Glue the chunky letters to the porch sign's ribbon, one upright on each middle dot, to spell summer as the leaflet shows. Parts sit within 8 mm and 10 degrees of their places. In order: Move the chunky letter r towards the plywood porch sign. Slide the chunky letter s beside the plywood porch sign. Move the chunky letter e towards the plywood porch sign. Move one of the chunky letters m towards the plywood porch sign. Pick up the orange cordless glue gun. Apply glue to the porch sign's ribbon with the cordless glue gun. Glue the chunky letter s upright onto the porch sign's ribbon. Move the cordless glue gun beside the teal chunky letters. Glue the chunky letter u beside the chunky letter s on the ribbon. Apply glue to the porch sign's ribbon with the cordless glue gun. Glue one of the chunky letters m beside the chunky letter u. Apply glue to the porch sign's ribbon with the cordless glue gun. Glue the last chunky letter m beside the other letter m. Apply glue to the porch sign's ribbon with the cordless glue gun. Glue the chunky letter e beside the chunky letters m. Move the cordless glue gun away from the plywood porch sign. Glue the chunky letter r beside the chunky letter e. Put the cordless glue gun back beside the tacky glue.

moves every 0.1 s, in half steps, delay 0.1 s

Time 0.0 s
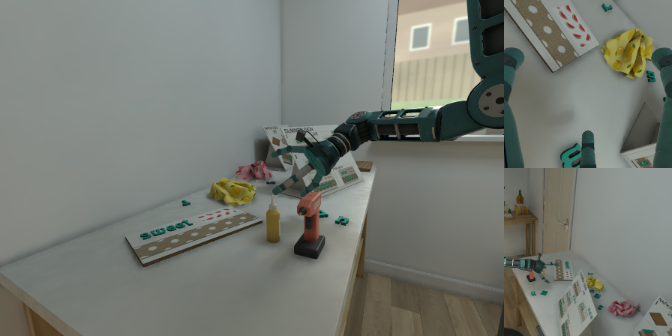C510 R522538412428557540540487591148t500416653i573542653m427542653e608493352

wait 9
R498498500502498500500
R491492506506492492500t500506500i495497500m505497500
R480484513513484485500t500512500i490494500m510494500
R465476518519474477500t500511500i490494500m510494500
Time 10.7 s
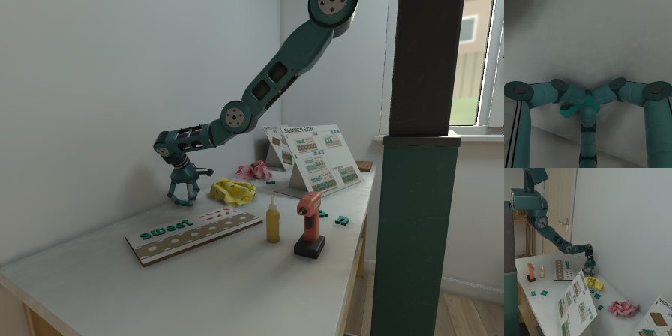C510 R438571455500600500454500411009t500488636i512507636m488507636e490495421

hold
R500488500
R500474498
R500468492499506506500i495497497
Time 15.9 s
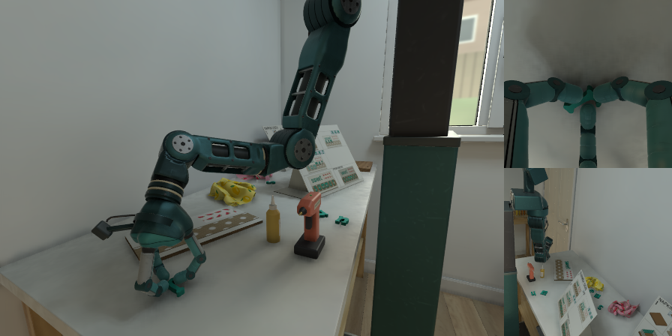C510 R459568343500600500525500597019t500482636i515509636m484509636e522514390

R502468520502492508500t500484503i515508504m486508504
R505464542505482513500t500486508i516509511m484509511
R507464568508472519500t500483514i516509515m484509515
R509466586514464524500t500487512
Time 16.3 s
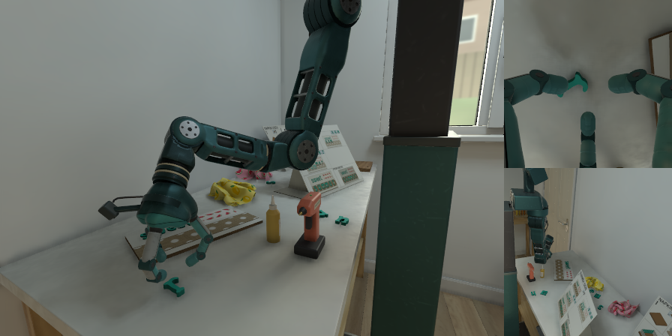C510 R459560351491600502513499599062t500462645i535520647m465520647e526516394

R512470598518460527500t500492507
R513474604523458528500
R514480608527456527500
R514484606529458526500
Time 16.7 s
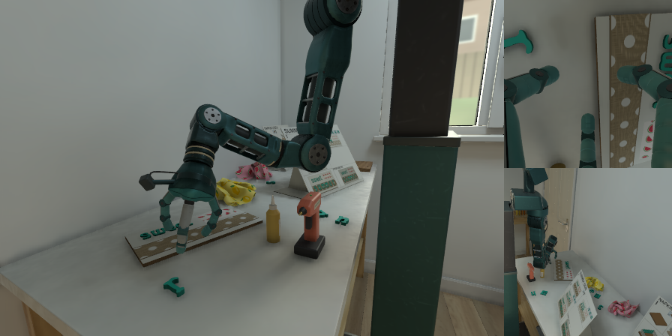C510 R461555369472595509488487598075t500454652i540523652m460523652e534518399

R514486606532460524500
R514490606535462521500
R515492603538464516500
R515494603540466514500
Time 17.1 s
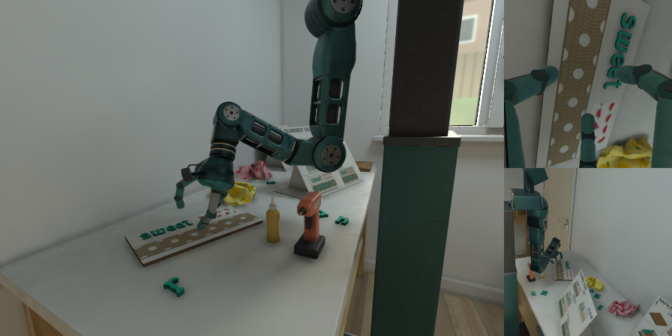C510 R464552394451585520463459583075t500454652i540523652m460523652e547520403

R515494603541466511500
R515494603543468509500
R515492603544470504500
R515492603545472500500
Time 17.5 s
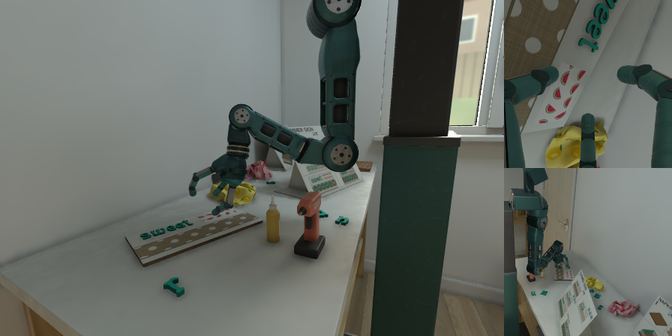C510 R467550416439574530450435557075t500454652i540523652m460523652e555519403

R517490603546472494500
R517488603547474489500
R518484605546476485500
R518480607547476481500
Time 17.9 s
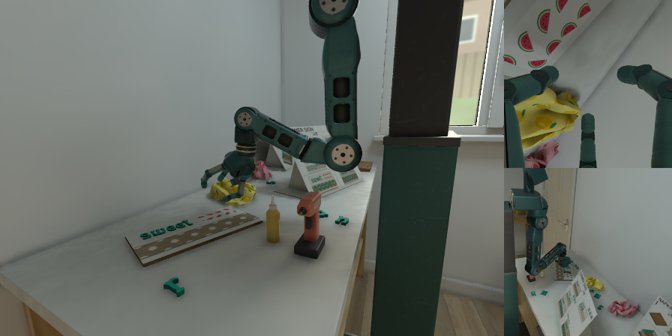C510 R471547438436566539437426523075t500454652i540523652m460523652e555519401

R520478604545478473500
R519476602542480468500
R520476604539480463500
R520478604533480458500
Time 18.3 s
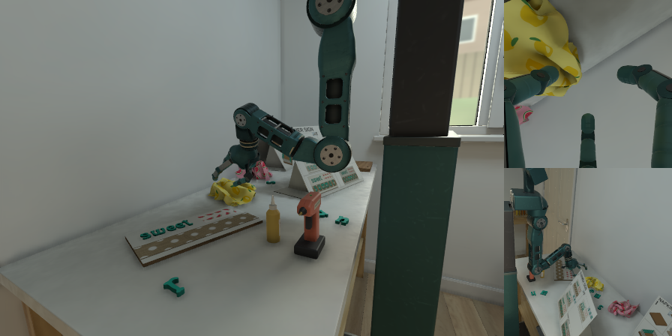C510 R476542459443567548421439491075t500454652i540523652m460523652e549520403

R521482602528482451500
R521488602523484446500
R521494600517484441500
R522500598513482438500
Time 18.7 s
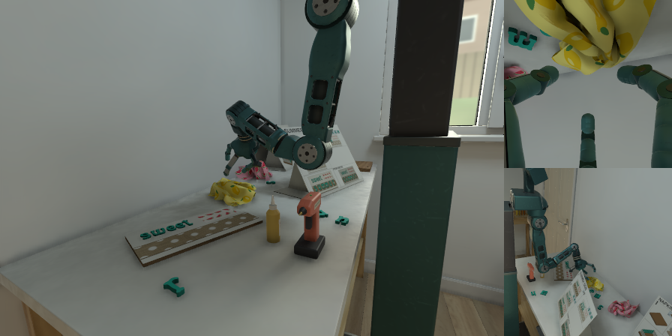C510 R481540480463576553407475472075t500454652i540523652m460523652e536518412

R528504596506482435500
R535510592499484433500
R547514588491482432500
R557518579485482434500
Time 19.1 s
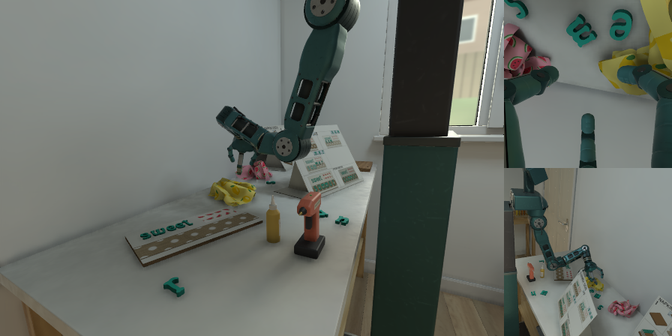C510 R490542499495587549411518459075t500454652i540523652m460523652e525514423

R571520570482482437500
R580522562478480439500
R590524555475480442500
R595526548471482445500
